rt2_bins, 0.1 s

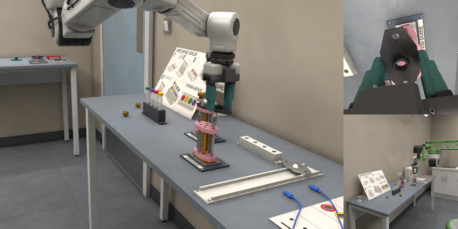R 698 -252 1018, 0 -1 -100, -100 -6 0, 49. Base. Camera 156 -1127 1277, 39 88 -27, 92 -40 3

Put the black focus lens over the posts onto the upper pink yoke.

0 125 134 124 128 128 129 147 128 128 128
